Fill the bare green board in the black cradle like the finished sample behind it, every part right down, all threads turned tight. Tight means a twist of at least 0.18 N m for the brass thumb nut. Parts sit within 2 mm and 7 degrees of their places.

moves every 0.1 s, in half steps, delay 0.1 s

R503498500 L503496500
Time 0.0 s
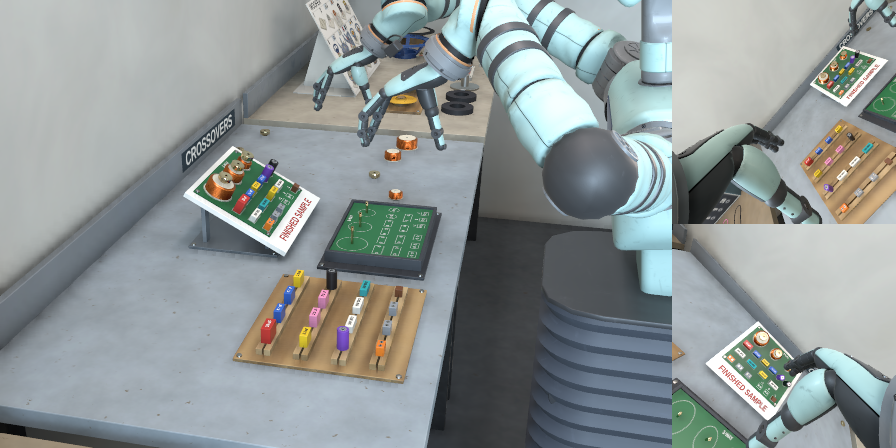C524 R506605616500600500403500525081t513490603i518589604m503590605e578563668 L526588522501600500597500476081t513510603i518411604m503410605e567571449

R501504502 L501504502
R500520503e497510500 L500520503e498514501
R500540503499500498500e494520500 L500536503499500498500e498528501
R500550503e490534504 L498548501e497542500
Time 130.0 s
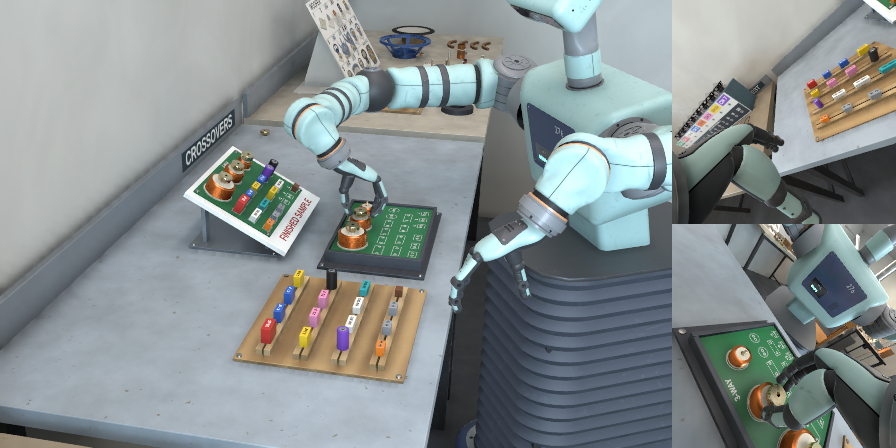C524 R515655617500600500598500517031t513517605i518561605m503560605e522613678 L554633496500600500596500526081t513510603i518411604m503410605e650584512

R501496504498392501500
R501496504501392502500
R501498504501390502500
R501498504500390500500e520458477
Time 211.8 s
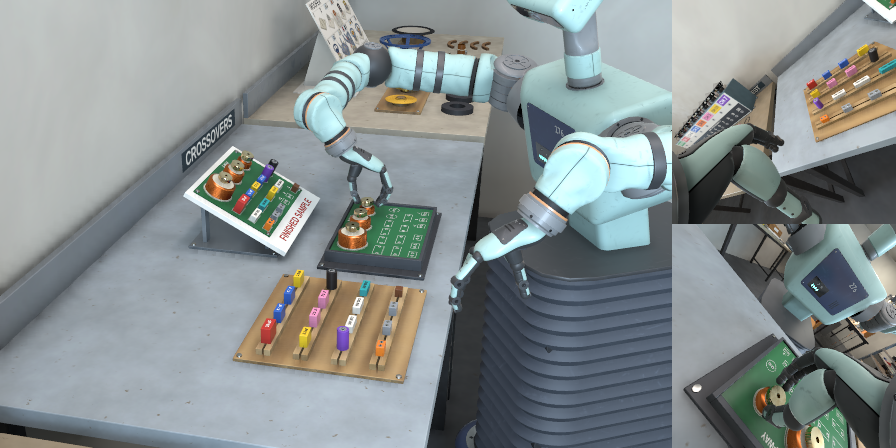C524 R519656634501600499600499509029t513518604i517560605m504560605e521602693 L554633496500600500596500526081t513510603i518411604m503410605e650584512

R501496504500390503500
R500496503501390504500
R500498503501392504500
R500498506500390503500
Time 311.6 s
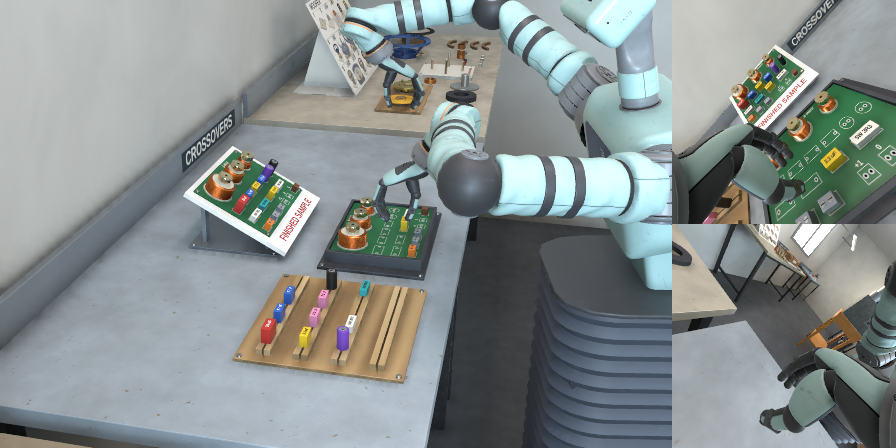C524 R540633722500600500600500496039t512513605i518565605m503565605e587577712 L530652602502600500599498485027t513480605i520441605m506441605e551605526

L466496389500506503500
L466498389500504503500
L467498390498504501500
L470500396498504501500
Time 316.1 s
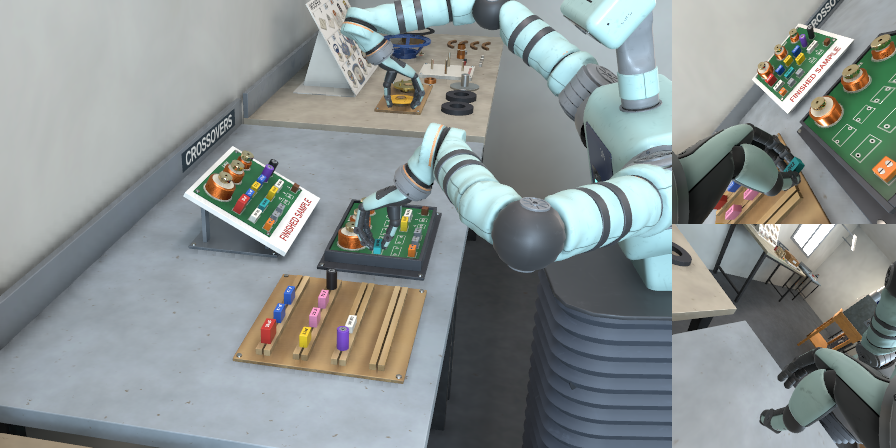C524 R540633722500600500600500496039t512513605i518565605m503565605e587577712 L522650575500600500598500479008t513470604i520449605m505451605e565609495

L542500609
L539504599
L532516576
L523526554
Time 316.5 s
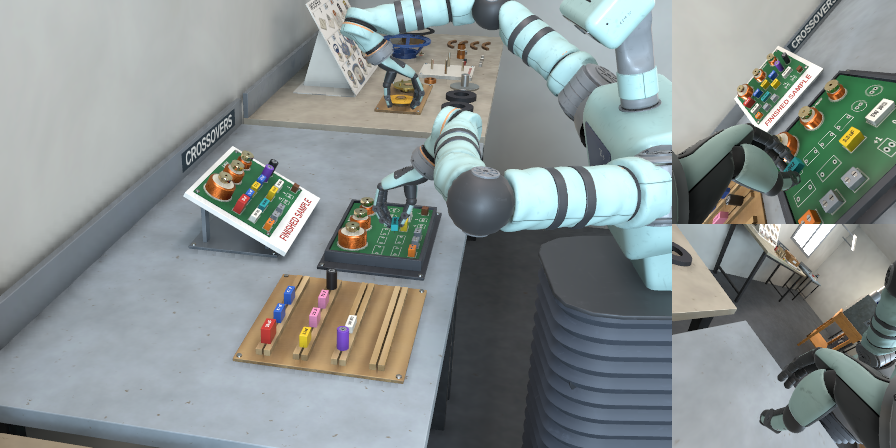C524 R540633722500600500600500496039t512513605i518565605m503565605e587577712 L531652600500600499598500479008t513470604i520449605m505451605e552608520

L512528526
L504524505
L503514497
hold
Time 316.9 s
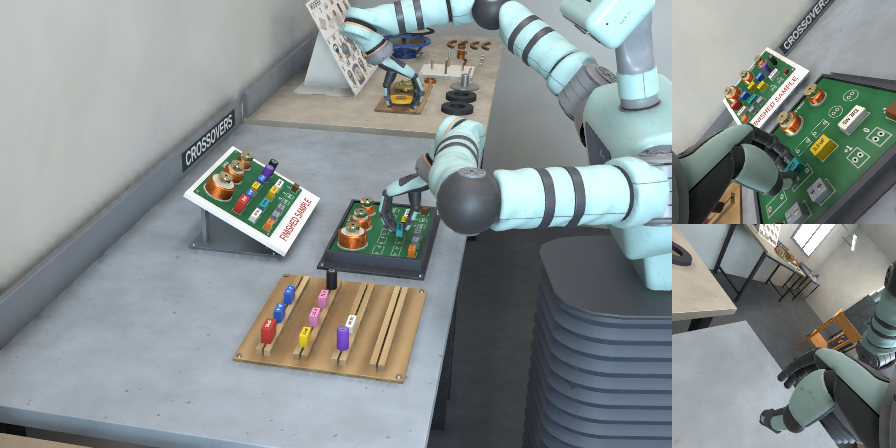C524 R540633722500600500600500496039t512513605i518565605m503565605e587577712 L532657604500600500598500479008t513470604i520449605m505451605e551611524

hold
hold
hold
hold
hold
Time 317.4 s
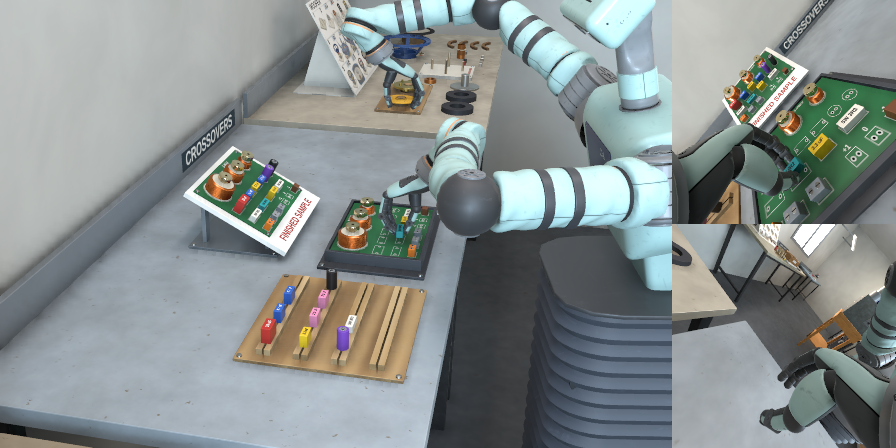C524 R540633722500600500600500496039t512513605i518565605m503565605e587577712 L532658604500600500598500479008t513470604i520449605m505451605e551611524

Lt500489497
hold
L503496497500504500500
L503498497500512500500
L505500496498516501500
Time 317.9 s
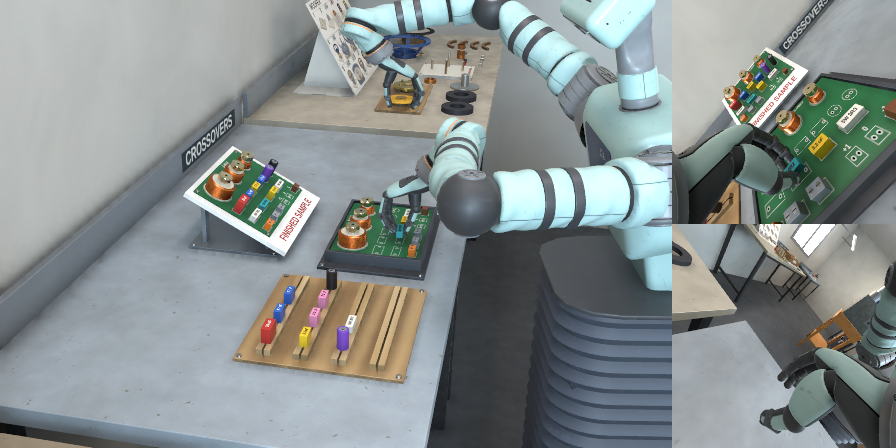C524 R540633722500600500600500496039t512513605i518565605m503565605e587577712 L532658604500600500598500478008t513470605i520449605m505451605e551611523

hold
L503502497
L502504499
L502506499
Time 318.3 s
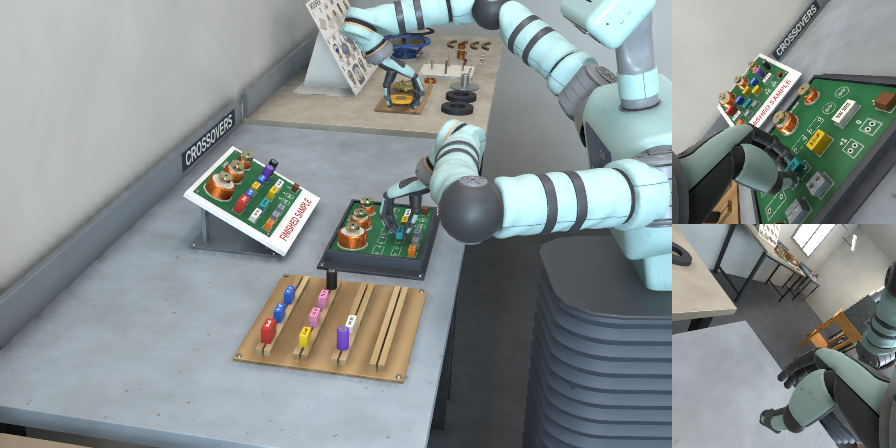C524 R540633722500600500600500496039t512513605i518565605m503565605e587577712 L533659603499600499596500471008t513470605i520449605m505451605e551613522

L502508499
L503506497
L504502499
hold
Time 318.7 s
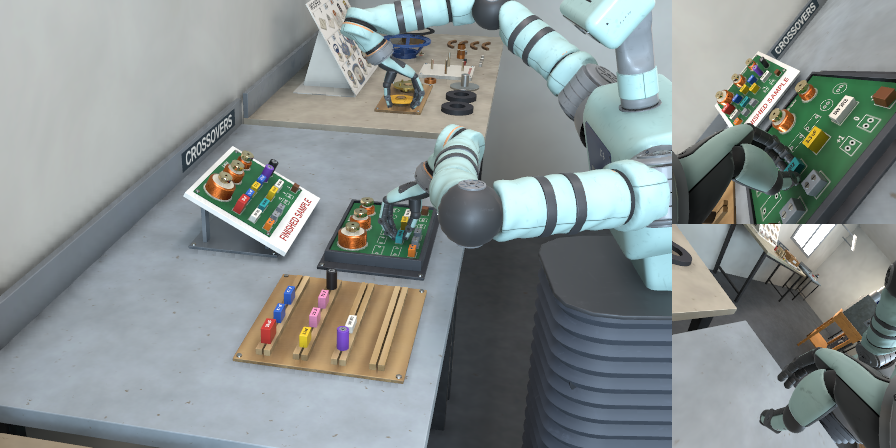C524 R540633722500600500600500496039t512513605i518565605m503565605e587577712 L532660603499600499596500471008t513470605i520449605m505451605e551614522

L502498499
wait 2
Lt500491497i500504499m500505498
L503496497t500497499i500501500m500502499
Lt500501500i500499500m500499500
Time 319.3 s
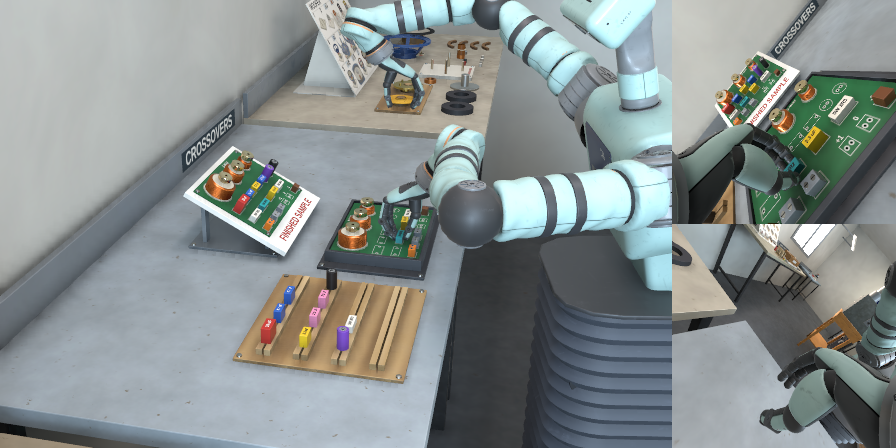C524 R540633722500600500600500496039t512513605i518565605m503565605e587577712 L533660603499600499596500471008t513470605i520449605m505451605e551614522

L502496499t500501500i500499500m500499500
Lt500502500i500498500m500498500
L502494499t500502500i500497500m500498500
L503484497t500506500i500495500m500495500
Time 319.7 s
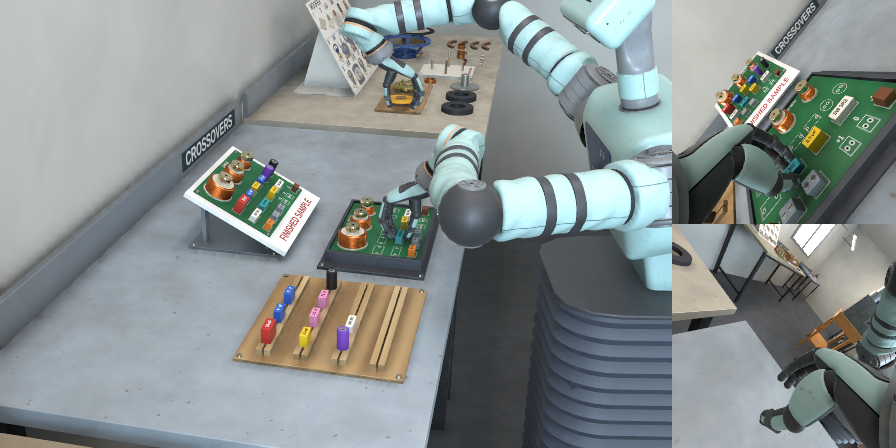C524 R540633722500600500600500496039t512513605i518565605m503565605e587577712 L533660603499600499596500471012t513472605i520447605m505449606e551614522

L502470493t500509500i500492500m500492500
L495462473t500507499i500494500
L485460444i500498500
L474470413502498499500
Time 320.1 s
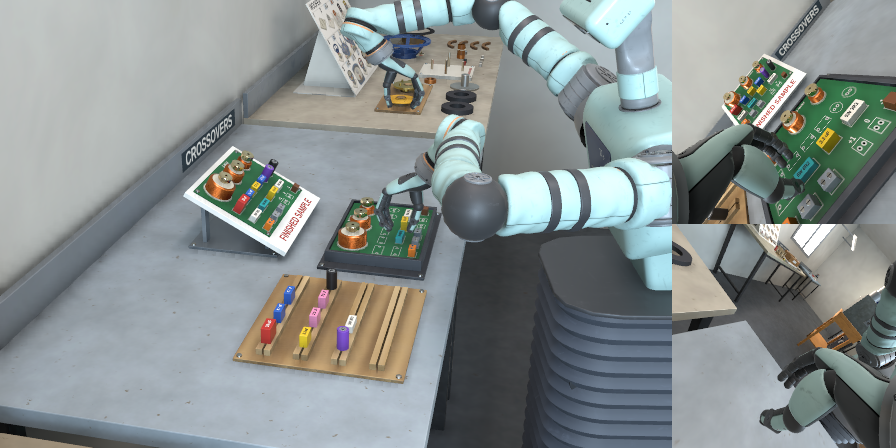C524 R540633722500600500600500496039t512513605i518565605m503565605e587577712 L531654599499600499596501471027t512480605i520440605m505441606e552611519

L469486392502496499500i500501500
L467494383500496500500
L467496383500496500500
L467498383500494500500
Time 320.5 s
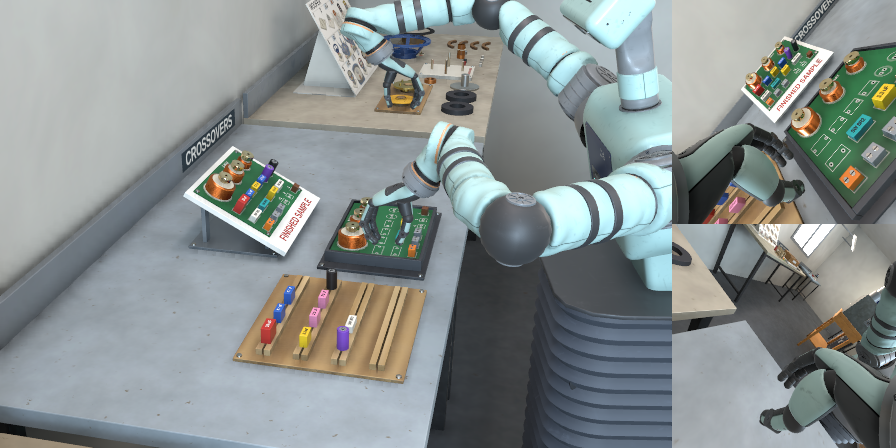C524 R540633722500600500600500496039t512513605i518565605m503565605e587577712 L524651576500600500596500473027t512480604i520441605m505440606e562610499

L467498383
L465496384500496500500
L466498386500494500500
L469500392
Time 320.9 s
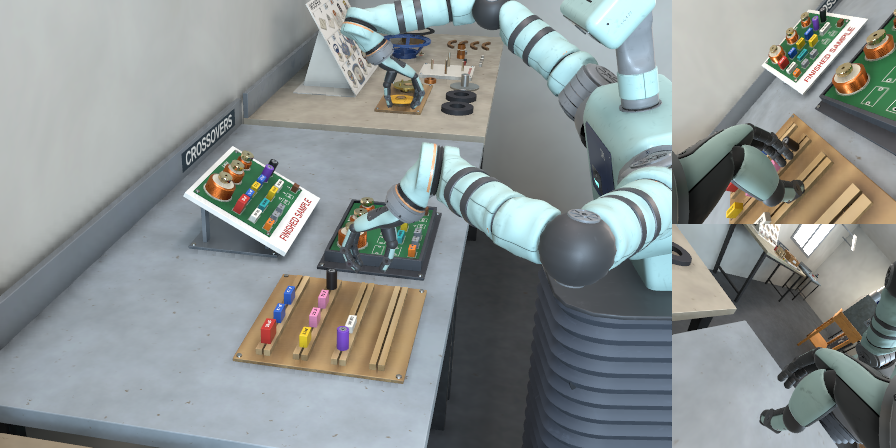C524 R540633722500600500600500496039t512513605i518565605m503565605e587577712 L516651551500600501597500477027t512480604i520441605m505440606e577608483

L471504400497496500500
L477510419
L484518439
L492524467
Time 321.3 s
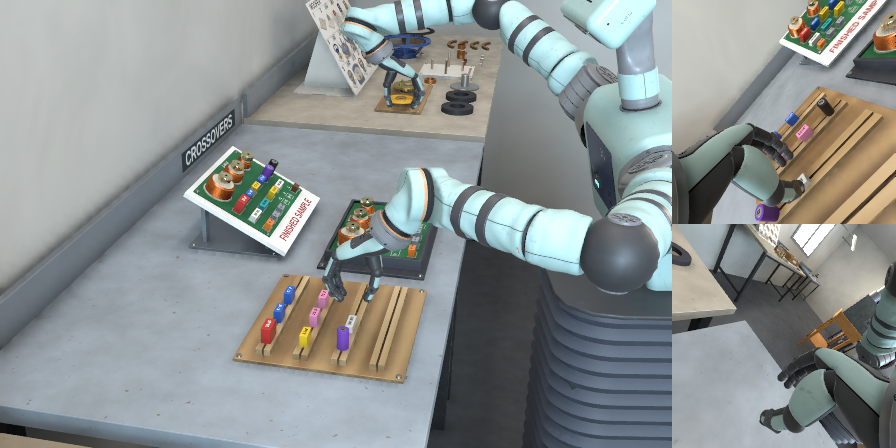C524 R540633721500600500600500496039t512513605i518565605m503565605e587577712 L510654531500600500598500479027t512481604i520441605m505440606e588606476

L499522490
L503512500
hold
hold
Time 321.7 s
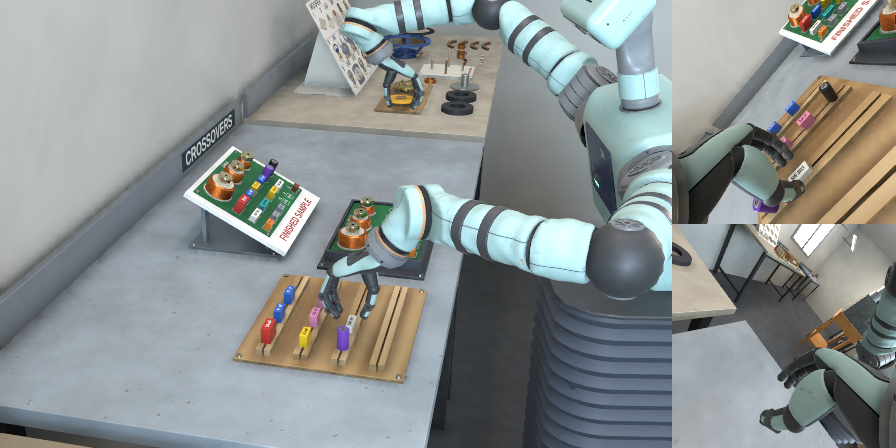C524 R540633721500600500600500496039t512513605i518565605m503565605e587577712 L509658528500600500598500479027t512481604i520441605m505440606e589608475

hold
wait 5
L503506500t500499500i500501500m500503499
L503514500t500496500i500504500m500506499
L502516499
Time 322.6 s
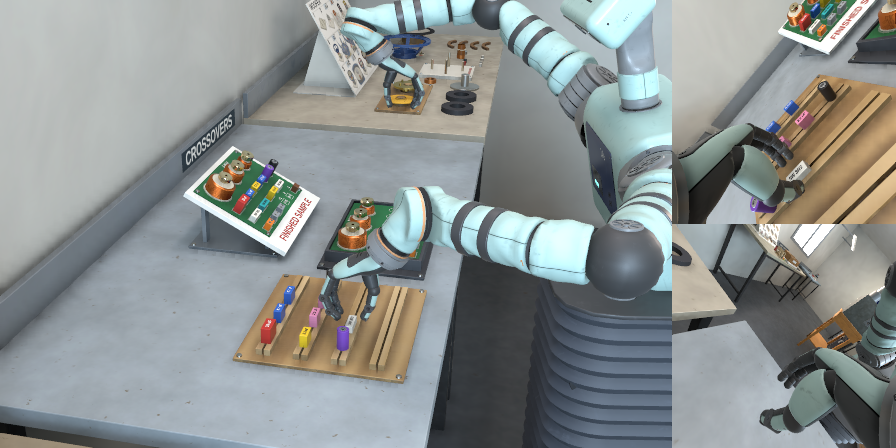C524 R540633722500600500600500496039t512513605i518565605m503565605e587577712 L509659528500600500598500479026t512480604i520442605m505442605e589608475

L500514500i500504500m500505500
L501506502t500497500i500504500m500504500
Lt500497500i500504500m500504500
Li500504500m500504500
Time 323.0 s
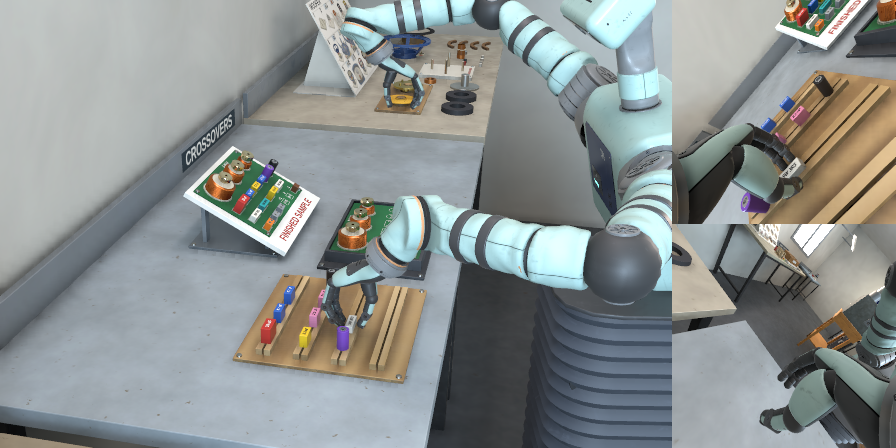C524 R540633721500600500600500496039t512513605i518565605m503565605e587577712 L509662528500600499598500479017t513476604i520447605m505448605e589610475

Lt500497500i500504500m500504500
Lt500497500i500504500m500504500
Lt500497500i500505500m500502500
Lt500501500i500505500m500499500
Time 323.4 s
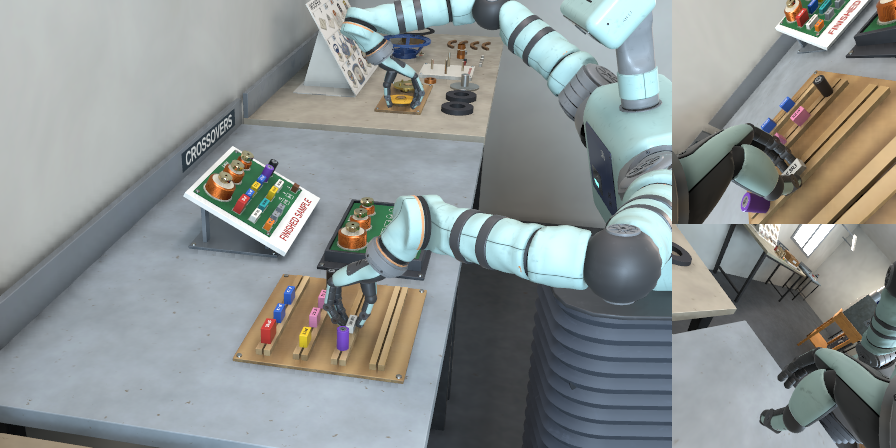C524 R540633722500600500600500496039t512513605i518565605m503565605e587577712 L509662528500600499598500479010t513474604i520451605m505451605e589610475

L503496500t500498499i499501499m500502499
L504482499t501493498i499502498m500504498
L504466502t501488497i499504498m500506498
L510450520t501489497m500505498
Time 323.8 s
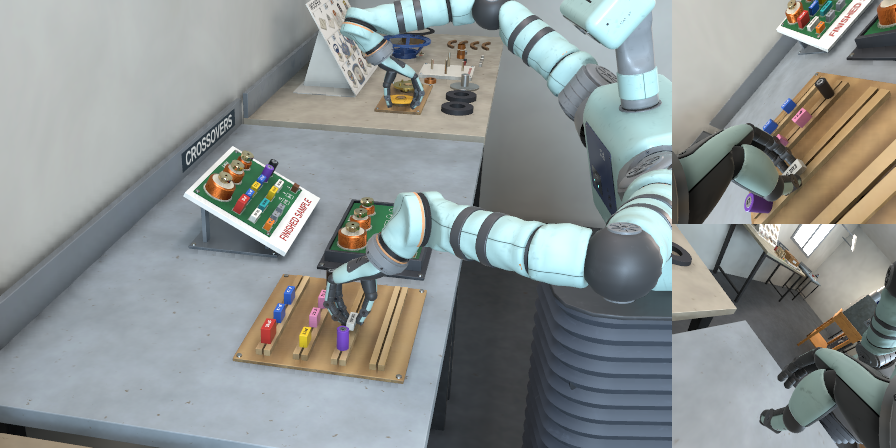C524 R540633721500600500600500496039t512513605i518565605m503565605e587577712 L509658528500600500598500479008t513473604i520452605m505452605e589608475

L517442546
L526456578i499505498
L534476606
L540490619
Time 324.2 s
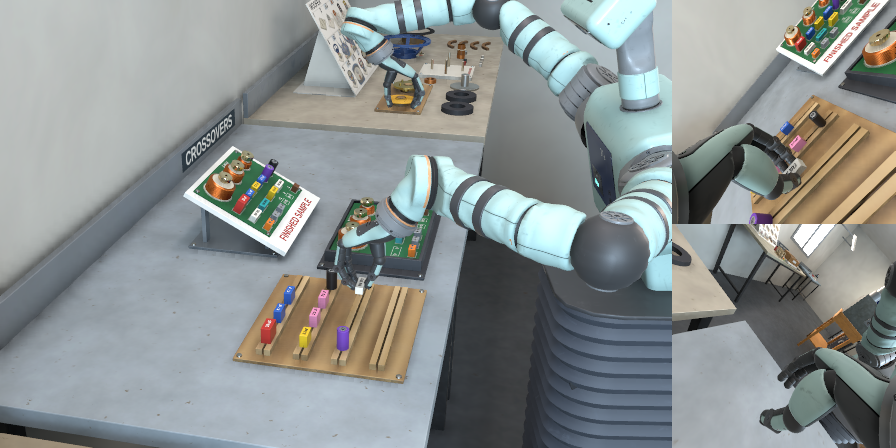C524 R540633721500600500600500496039t512513605i518565605m503565605e587577712 L513650541500600499598500479008t513472604i520452605m506452605e585607478

L540496622
L542496620
L542496620503500500500
L539500615
